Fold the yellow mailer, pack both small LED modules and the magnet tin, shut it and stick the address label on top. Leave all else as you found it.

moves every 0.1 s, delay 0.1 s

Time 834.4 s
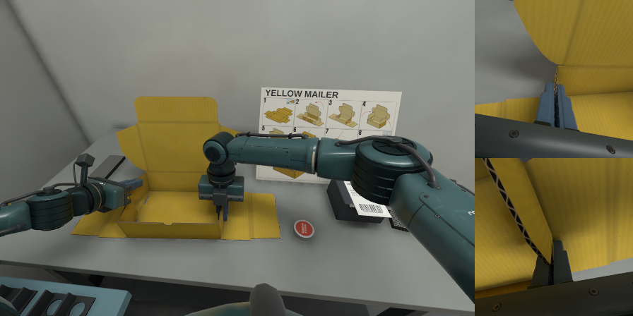C539 R491620329499598483600500493003e555550303 L429605351530548583595497468003e368546255 E507539

L499513498
R499502503 L499511499500500502500
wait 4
R499501501500500500500
hold
hold
hold
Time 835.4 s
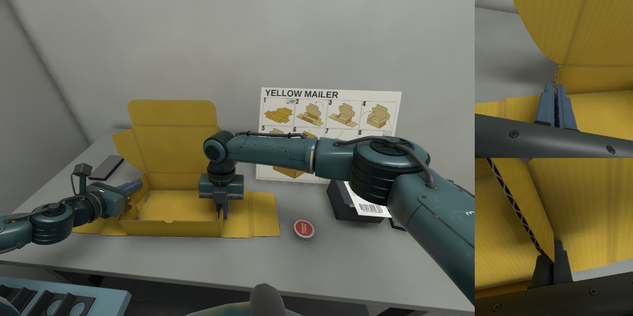C539 R491620330499598483600500494003e555550303 L429606350531541586594500467002e367547255 E507539

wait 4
R500501501500500500515 L499509499500500501490
R500498501500500501500 L499508499
R500482500501501504500
R500465499503501508500
R505458499503500510500
R512461499503500510482
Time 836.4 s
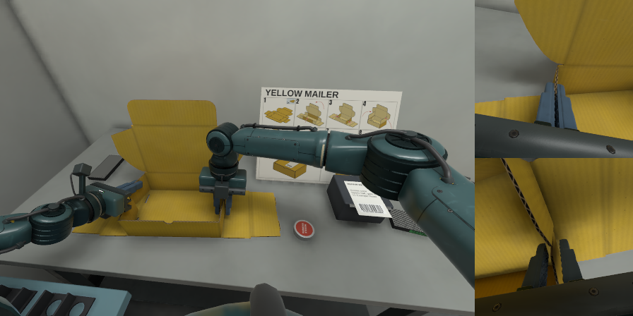C539 R491612330493599485600506493018e560547303 L429606350531541586594499467002e368546255 E507539

R525475501503500510500e544488494
R537490503503500509500e550496489
R543499506503500509500
R543503506503500510500
R545505506503500510500
